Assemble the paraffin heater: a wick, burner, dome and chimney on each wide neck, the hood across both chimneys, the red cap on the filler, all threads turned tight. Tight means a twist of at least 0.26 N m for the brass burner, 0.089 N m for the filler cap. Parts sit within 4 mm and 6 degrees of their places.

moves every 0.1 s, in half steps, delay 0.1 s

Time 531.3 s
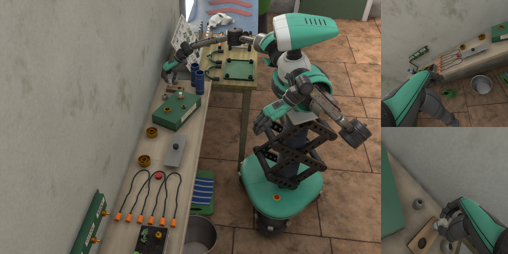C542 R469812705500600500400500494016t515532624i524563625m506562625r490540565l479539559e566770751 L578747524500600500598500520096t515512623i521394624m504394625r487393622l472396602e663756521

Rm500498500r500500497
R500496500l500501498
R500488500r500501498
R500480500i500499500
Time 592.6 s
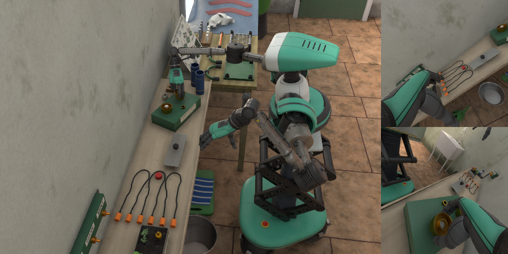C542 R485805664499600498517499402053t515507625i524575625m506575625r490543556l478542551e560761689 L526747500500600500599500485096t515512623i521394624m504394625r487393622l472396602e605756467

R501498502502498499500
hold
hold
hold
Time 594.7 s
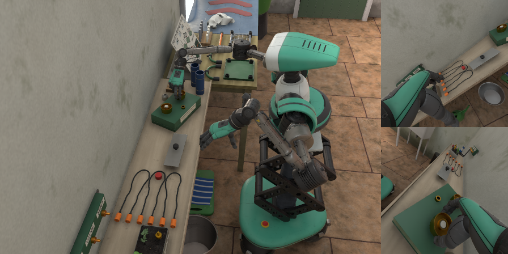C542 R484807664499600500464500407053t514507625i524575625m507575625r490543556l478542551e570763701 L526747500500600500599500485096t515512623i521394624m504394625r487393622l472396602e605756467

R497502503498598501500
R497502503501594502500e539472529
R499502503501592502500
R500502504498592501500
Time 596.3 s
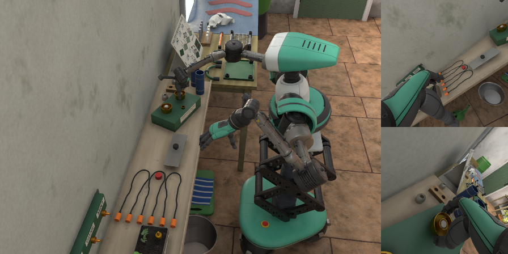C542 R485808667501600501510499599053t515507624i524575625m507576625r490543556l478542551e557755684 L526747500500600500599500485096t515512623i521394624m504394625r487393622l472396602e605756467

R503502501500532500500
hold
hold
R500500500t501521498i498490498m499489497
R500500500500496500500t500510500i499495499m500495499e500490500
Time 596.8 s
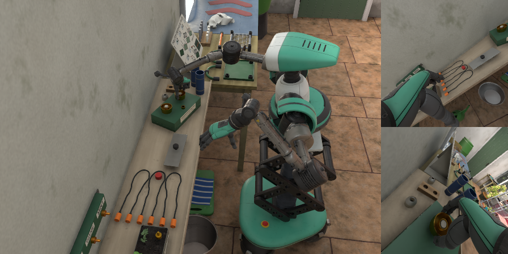C542 R485808667501600501533499594053t516507624i524575625m507575625r490543556l478542551e554752675 L526747500500600500599500485096t515512623i521394624m504394625r487393622l472396602e605756467

Rt500499500i501500500m501500500e500488500
R500498500499490498500t500499500i501501500m500501500
R498498501499452498500t500499500i500502500m500502500e518478536
R496500502500412500500t500499500i499502500m500502500
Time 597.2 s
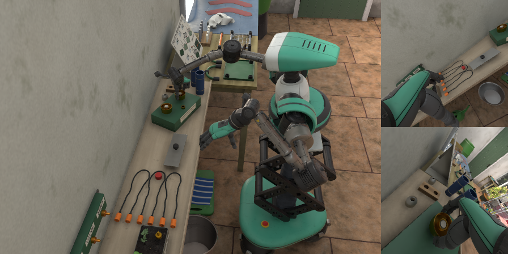C542 R485808667501600500529499596056t516505624i524576625m507576625r490543556l478542551e554750675 L526747500500600500599500485096t515512623i521394624m504394625r487393622l472396602e605756467

R498500501500394500500t500497500i500504500m500504500
R499500498500390500500t499494500i500511500m500511500r500499502l500498504
R498498496498390501500t499496500r500498506l500499503
R498498496497390499500t499500500r500499504l501498506
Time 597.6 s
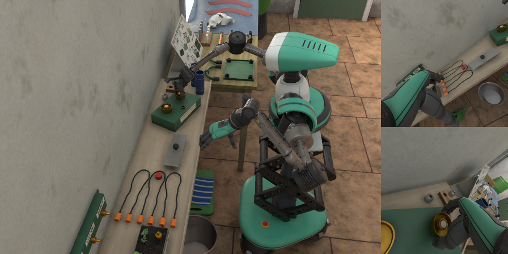C542 R484808666501600502450499586069t516501624i524584626m507584625r490542557l478541552e567746696 L526747500500600500599500485096t515512623i521394624m504394625r487393622l472396602e605756467

R498498496499390498500t499504500l501499503e563504566
R498498496500392500500t500505500r500500502l500500502
R500498496498396501500t500504500m499500500l500500502
R501500497496402502500r500500502e542516534
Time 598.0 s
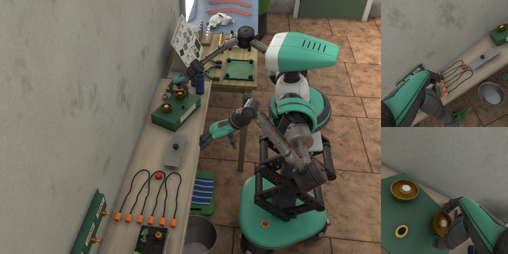C542 R484808666501600502406500533070t515503624i524588625m507588625r490541561l478540556e576747706 L526747500500600500599500485096t515512623i521394624m504394625r487393622l472396602e605756467

R499498498496408502500r500500502
R497498499498412501500r500500502l500500502
R499500498498414501500r500500502
R499498498498414501500e483542492
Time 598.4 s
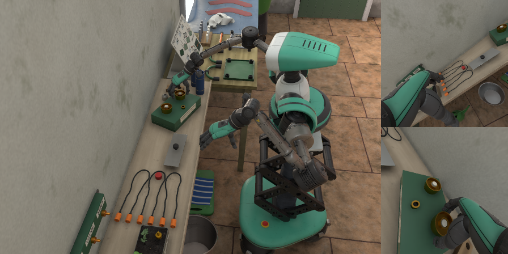C542 R484808665499600502407500464068t515505624i524588625m506588625r490541564l478539558e582751711 L526747500500600500599500485096t515512623i521394624m504394625r487393622l472396602e605756467

R500498500497414499500r500499501
R502500499499408498500r500499501l501500500
R502500499500398500500
R504500498500394500500
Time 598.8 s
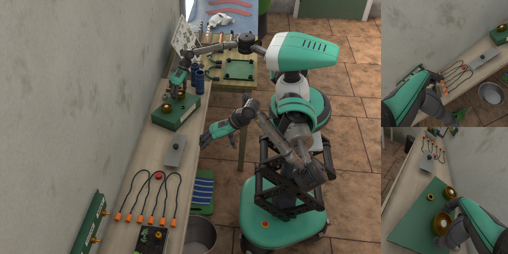C542 R484808665499600500447500415068t515505624i524588625m506588625r490540566l478539559e576758706 L526747500500600500599500485096t515512623i521394624m504394625r487393622l472396602e605756467

R503500501500398500500
R503500501500418500500
R502500499501456497500
R503498501502486499500
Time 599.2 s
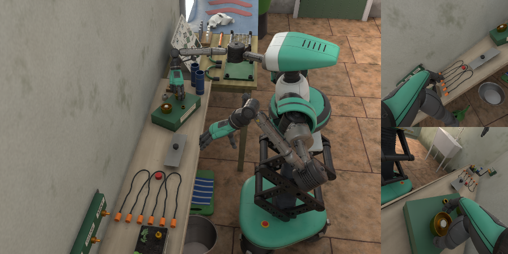C542 R485808664499600498516498401068t515505624i524588625m506588625r490540566l479539559e560761689 L526747500500600500599500485096t515512623i521394624m504394625r487393622l472396602e605756467

R501498502
hold
hold
Rt500505500i500496500m500496500
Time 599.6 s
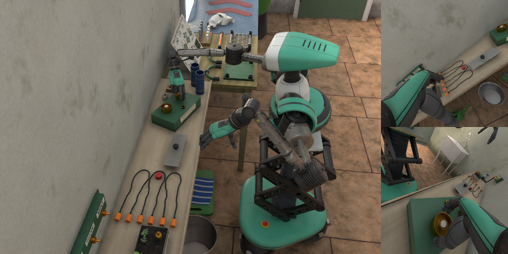C542 R485808664499600498522499402068t515505624i524588625m506588625r490540566l479539559e558761686 L526747500500600500599500485096t515512623i521394624m504394625r487393622l472396602e605756467

R500500500502502499500i500495500m500495500
R501498502t500501500m500495500
R501498502500502500500i500495500m500495500
R501498502500504500500i500495500m500495500
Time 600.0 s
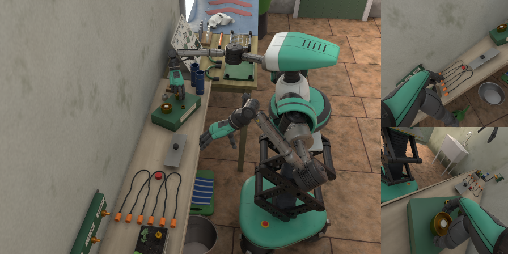C542 R485808665499600499521499402062t515507624i524584625m506583625r490540566l479539559e559761686 L526747500500600500599500485096t515512623i521394624m504394625r487393622l472396602e605756467

Ri500495500m500495500
R500498500500502500500i500495500m500495500
R500498500500502500500i500495500m501500500
R499500503t500502500i500499500m500499500
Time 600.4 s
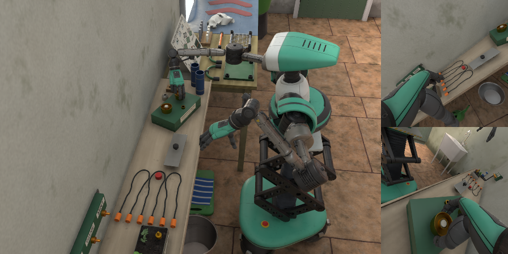C542 R485808665500600499519499402057t515506624i524578626m506579625r490540566l479539559e559761687 L526747500500600500599500485096t515512623i521394624m504394625r487393622l472396602e605756467

R499500503500508500500t500510500i499496499m500496499r500500499l500500499
R499500503501542502500t501518499i499492499m500491498r500500497l500500497
R499500503501576502500t501523497i499489498m500489497e568500592
R501500502499594503500r500500497
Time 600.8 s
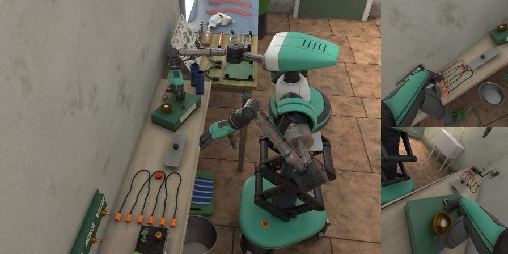C542 R485808665499600500506500400054t515509624i524578625m506579625r490540565l479540558e562761692 L526747499500600500599500485096t515512623i521394624m504394625r487393622l472396602e605756467

R501500502498598501500t501522497i498487498m499487497r500500497l501501498
R501500502498598501500l501501498e566480558
R501500502501596502500r500500497l501501498
R501500502501594502500m500487497r500500497l500500498
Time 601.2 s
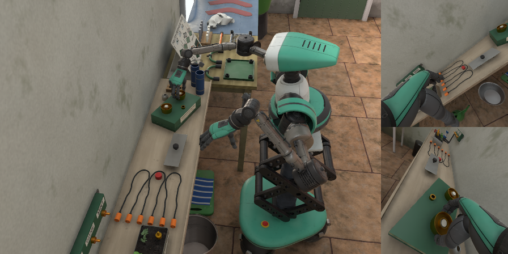C542 R485808665499600500440500420053t515511624i524578625m506579625r490540561l479540555e577759708 L526747500500600500599500485096t515512623i521394624m504394625r487393622l472396602e605756467

R501500502500590500500
R502502504500588500500t503521497r500501497l500500498
R502502504500590500500
R501500502502592499500
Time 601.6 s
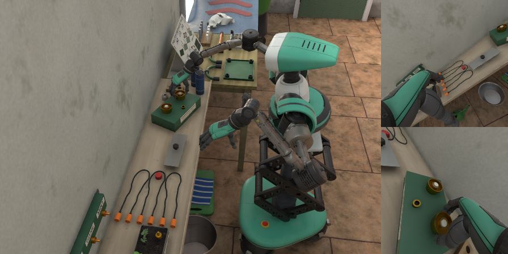C542 R484808665499600500403499474052t514511624i524578625m506579625r490540558l479540553e583754711 L526747500500600500599500485096t515512623i521394624m504394625r487393622l472396602e604756467

R501500502502596499500r499501499l500501499
R501500502503600501500
R503500501503602501500
R503500501502600499500t501521497r500502499
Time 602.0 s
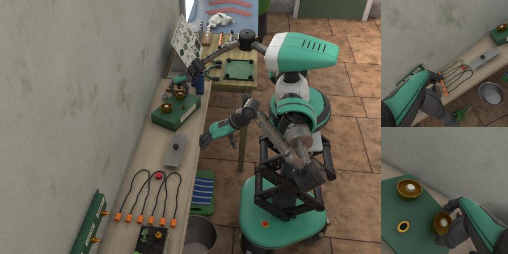C542 R484808666499600500409499542052t516511624i524578625m506578625r490542556l478541552e576752706 L526747500500600500599500485096t515512623i521394624m504394625r487393622l472396602e604756467

R503502501501600497500e438494431
R503500501501602497500
R503500501502602499500e444502420
R503502501502600499500
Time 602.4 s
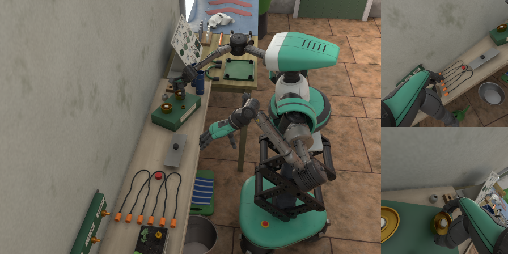C542 R485808666500600500462500592053t516510624i524577625m506578625r490543556l478542551e563752693 L526747500500600500599500485096t515512623i521394624m504394625r487393622l472396602e605756467

R504502500501598497500e454496411
R504502498501584497500e467482416
R502500499502546499500
hold
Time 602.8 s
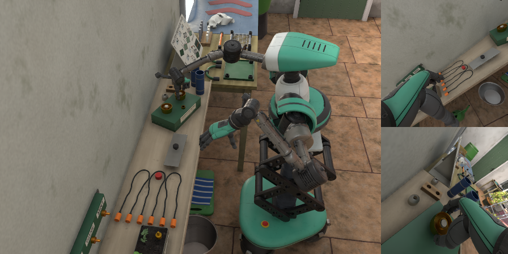C542 R485808666501600500531499595053t516510624i524577625m506578625r490543556l478542551e554751675 L526747500500600500599500485096t515512623i521394624m504394625r487393622l472396602e605756467

R502500499
hold
Rt500514499i499493499m500493499
Rt500502500i500499500m500499500
R502498499500498500500t500499500i500501500m500501500e502488499
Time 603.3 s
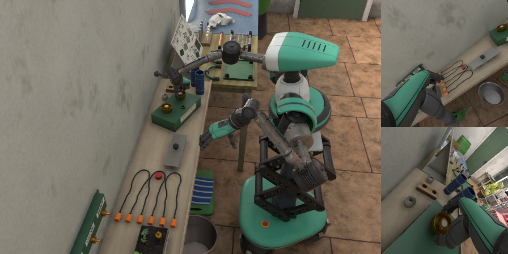C542 R485808666501600501536499593053t515510624i524578625m506578625r490543556l478542551e553751673 L526747500500600500599500485096t515512623i521394624m504394625r487393622l472396602e605756467

R500498500500496500500t500498500i500501500m500501500e502484499
R500498500500482500500t500498500i500502500m500502500e505484511
R500498500500446500500t500498500i500502500m500502500
R500496500498414501500t500494500i499509500m500509500r500498502l500499502
